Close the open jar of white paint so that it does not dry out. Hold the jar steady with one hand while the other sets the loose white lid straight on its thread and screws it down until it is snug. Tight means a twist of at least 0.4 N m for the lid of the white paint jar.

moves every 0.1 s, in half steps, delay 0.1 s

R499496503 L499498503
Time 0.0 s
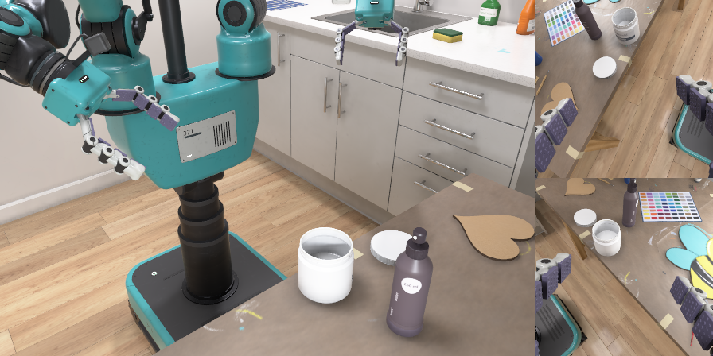C531 R458576397577563491479512403116e409475482 L552576495481567428404504529116e489470562

R506506501499498498500 L501506490503500501500
R514520500498496497500 L502518473506502501500
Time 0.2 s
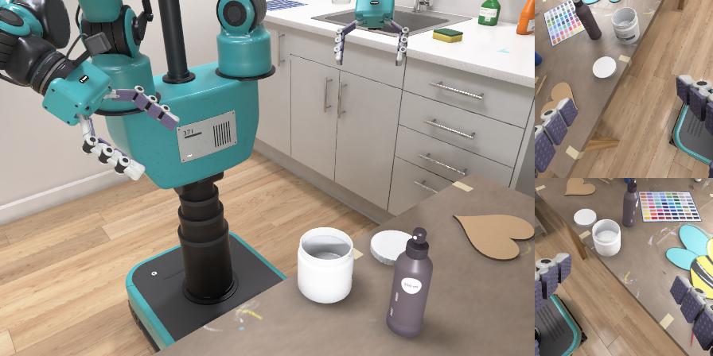C531 R458576397577563491479512403116e409475482 L552576495481567428404504529116e489470562

R529542498499492494500 L505536443512504504500
R545562496497488492500 L508554415518504506500
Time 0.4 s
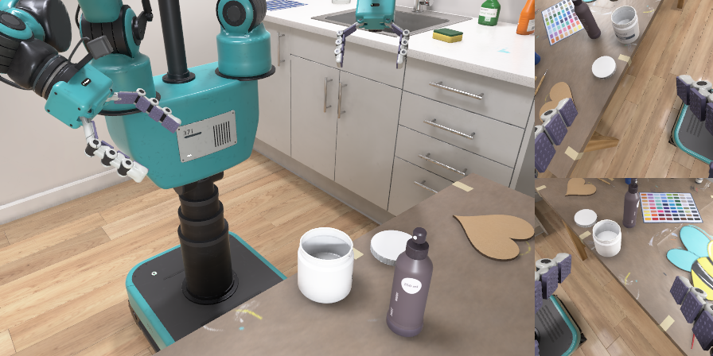C531 R459578397578562492480512403116e409475481 L552578492481568430405503530116e491471561

R556578496498486489500 L510570395523504507500
R562586497497484488500 L512578387526504505500
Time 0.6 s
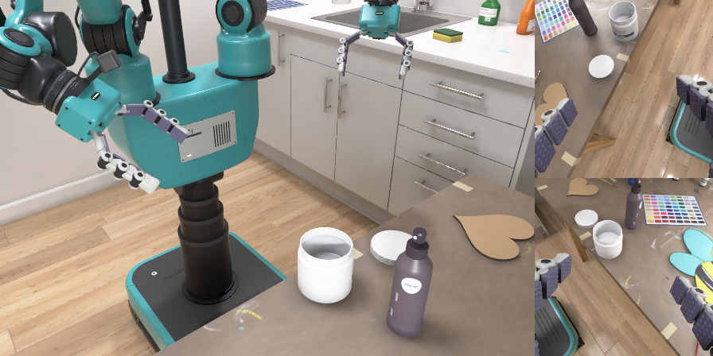C531 R463583397580560494484512402116e410477476 L553583486478571433405500531116e496472558

R563588499497484488500 L510582383528506504500
R563588499496482486500 L510584383530506503500
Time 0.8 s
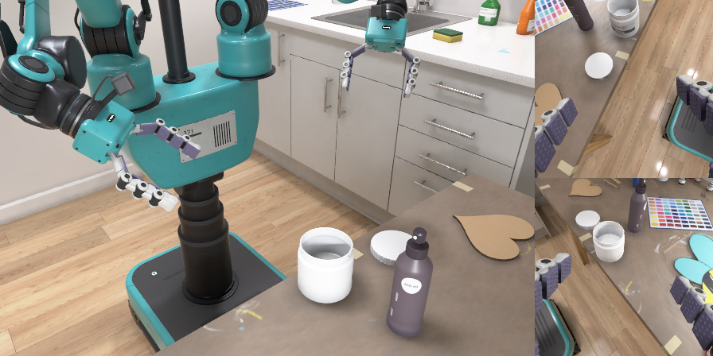C531 R468590396582557497488512401116e411481467 L554589476476576439405496532116e503474553

R564588500496482486500 L509584386532504502500
R564588500496480486500 L509586386532504499500
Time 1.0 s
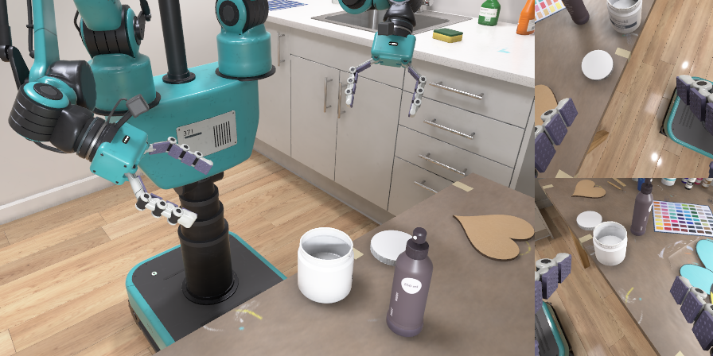C531 R473597396584554500493511401116e413487459 L555596467475580446406493533116e509477546

R566588504495480484500 L510588388534504498500
R564586505495480484500 L511592389535504495500
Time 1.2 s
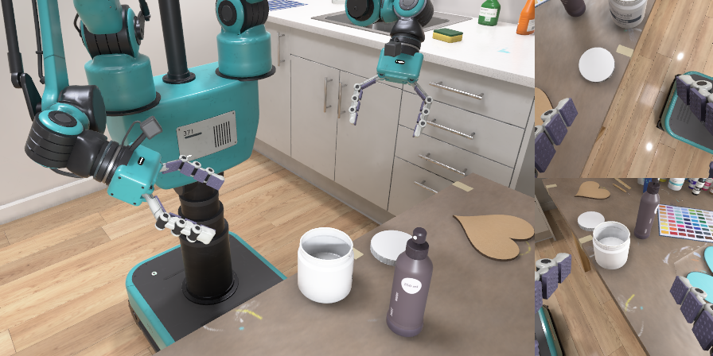C531 R478604395586551504499510400116e416494451 L556603458474585454406490534116e514481538

R567586506497480483500 L511594392537502491500
R568586507496478482500 L511598397539502487500
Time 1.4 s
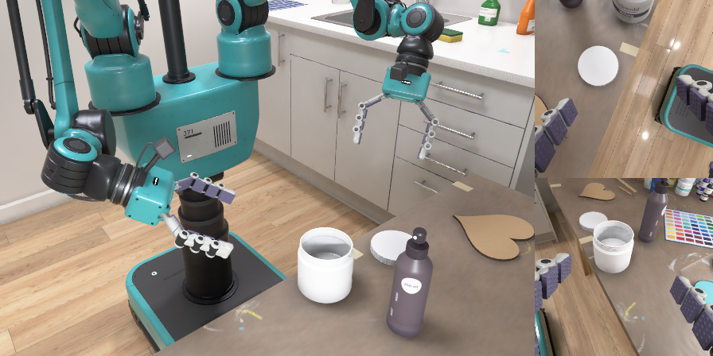C531 R482610396588548507503509400116e419501444 L556608451474588460407488534116e518487529

R569586509496476482500 L511600404541500482500
R568584512495476480500 L510602414542500476500
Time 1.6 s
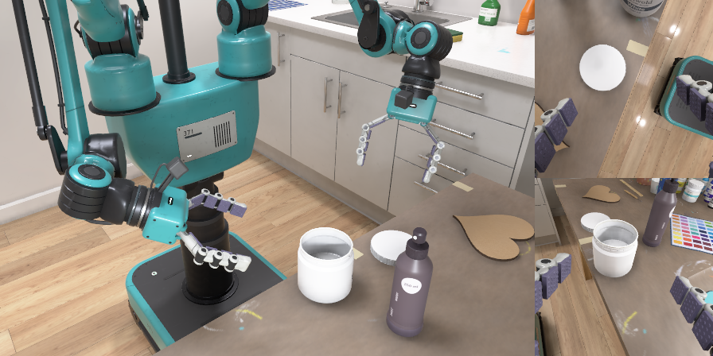C531 R488616396589544511509507401116e422510438 L557616443476592470407487533116e521494520

R566578516496476479500 L508594429539500471500
R562570516496478479500 L506582449533500470500
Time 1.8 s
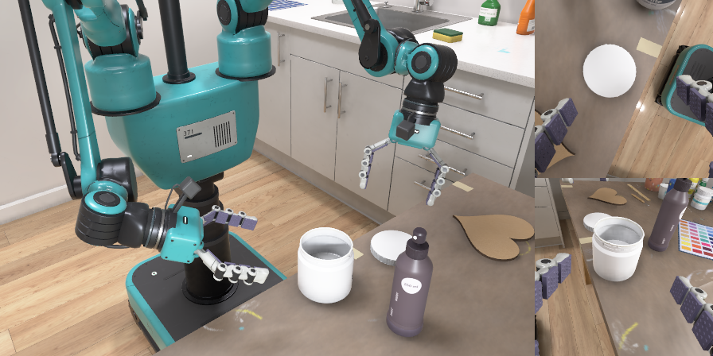C531 R494625396591538518517505402116e425519433 L558627434483597484406488531116e521501511

R553558517496480482500 L504564469525500473500
R542546514498484485500 L504548483519500477500
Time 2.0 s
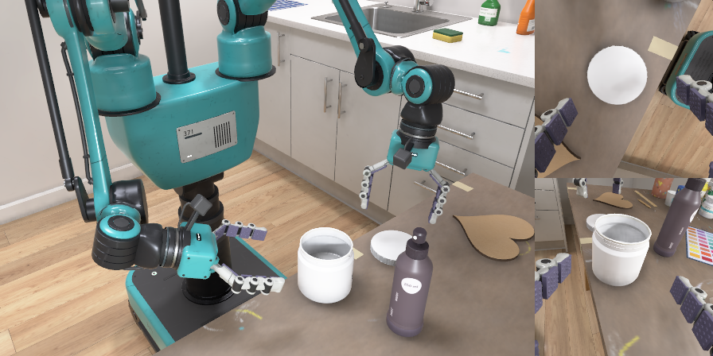C531 R499631397592533523524503403116e429528430 L559633430490599493405493531116e521508504

R529530513498488489500 L503530493513500483500
L502516499507500489500
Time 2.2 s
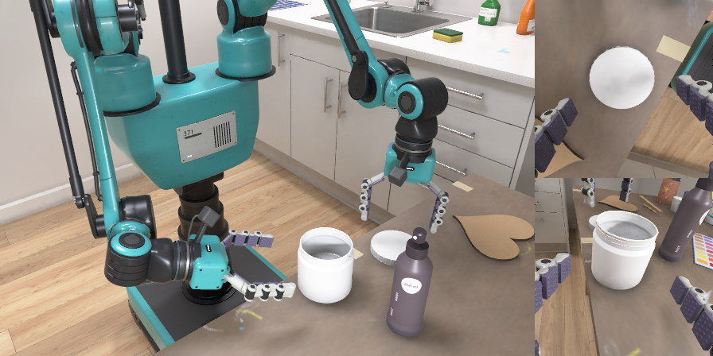C531 R503635398592529527528501404116e431535428 L559637428496600498405497530116e520512500

hold
hold
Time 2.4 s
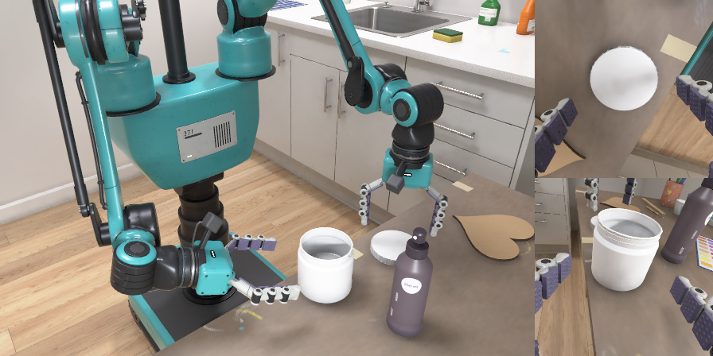C531 R504636399592527529530500405116e432539427 L559639428500600500405500530116e519514499

hold
L499496503
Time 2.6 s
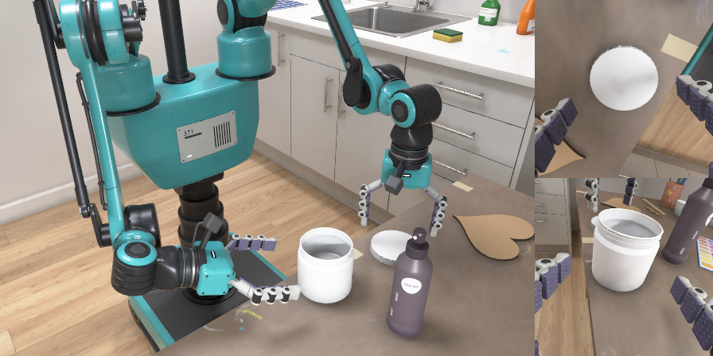C531 R504636399592527529530500405116e432539427 L559639428500600500405500530116e519514498

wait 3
R499494503 L500494504
R500492504
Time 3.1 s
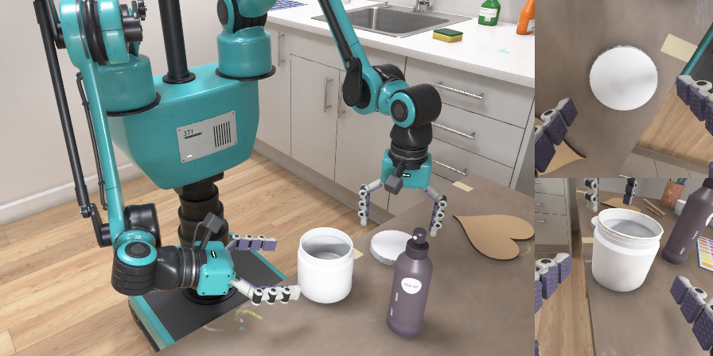C531 R504636399592527529530500405116e432539427 L559639428500600500405500530116e518514498

hold
hold
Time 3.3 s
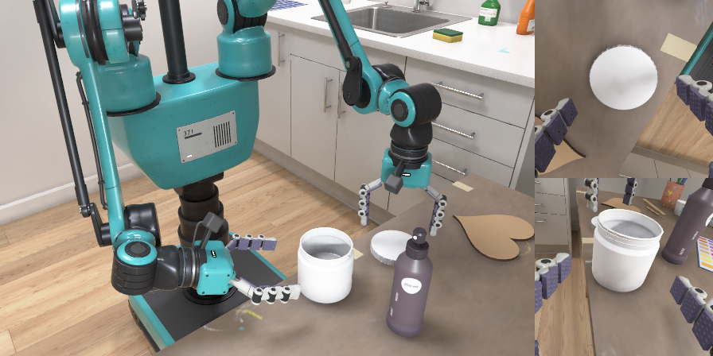C531 R504636399592527529530500405116e432539427 L559639428500600500405500530116e518514499

R501496502
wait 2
R516502507 L499508503
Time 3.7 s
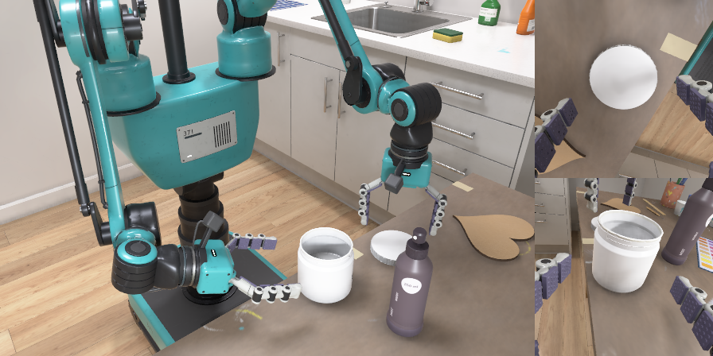C531 R504636399592527529530500405116e432539427 L559638428500600500405500530116e518514499

R533508512 L499518503
R557516519 L500534500
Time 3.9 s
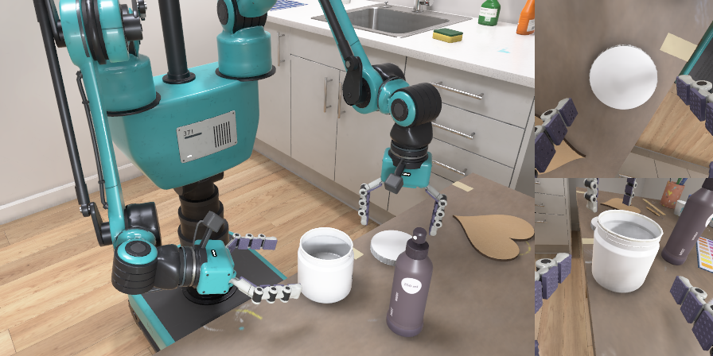C531 R504636399592527529530500405116e433539427 L559639428500600500405500530116e519514499

R571520524 L500542500
R574520525 L500544500
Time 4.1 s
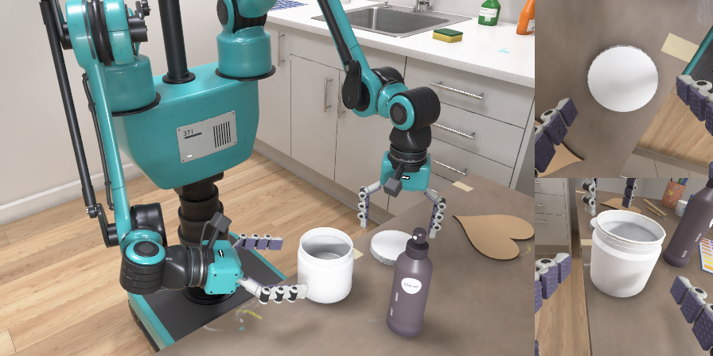C531 R508637400592527529530500405116e435540428 L559641429500600500405500530116e519515498

R569518523 L499540503
R555514520 L499532503
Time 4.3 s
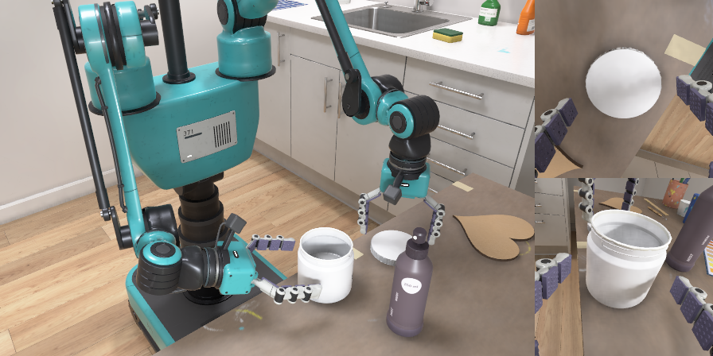C531 R514639402592527529530500405116e439542429 L559645428500600500405500530116e520518497

R540510515 L499522503
R522504510
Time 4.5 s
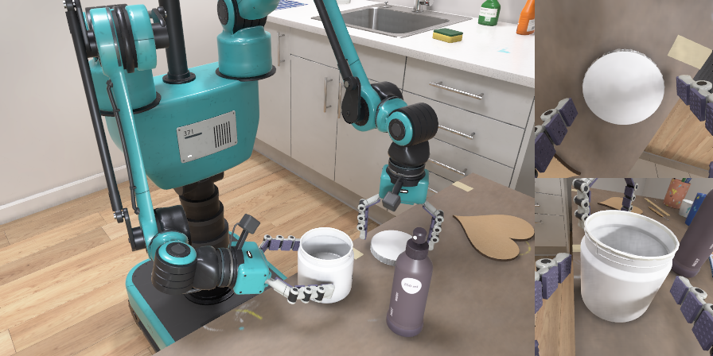C531 R519641404592527529530500405116e442544430 L559648428500600500405500530116e520520496

L501504502
hold
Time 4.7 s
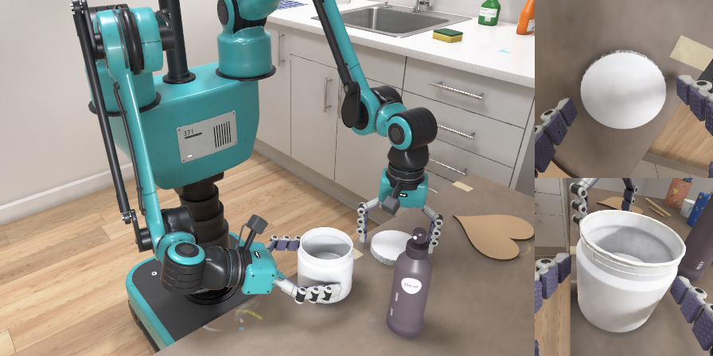C531 R521641404592527529530500405116e444544430 L559650428500600500405500530116e520521495

R501496502500500500464 L499498503500500500470
hold
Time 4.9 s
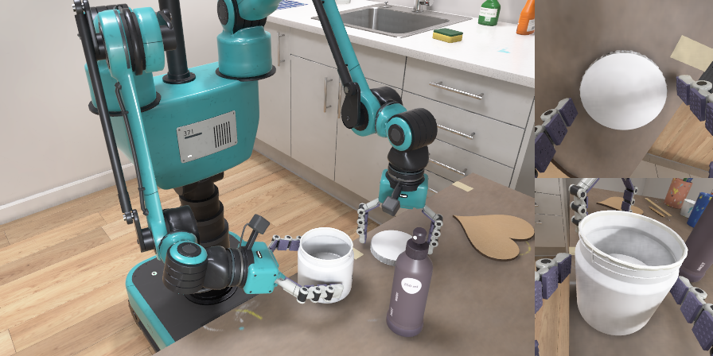C531 R522641405592527529530500405116e444545430 L559650428500600500405500530116e520521495

hold
hold
